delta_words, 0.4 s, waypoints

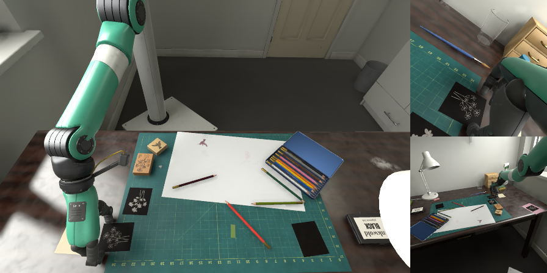R -244 575 139, 0 100 0, 5 0 -100, 40, tips 22 16 145, 22 100 147, 9 54 93. Camera 1341, 2 76 65, 100 -3 0

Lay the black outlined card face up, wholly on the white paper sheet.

R down 6 close 3t501503497i501497496m500500500
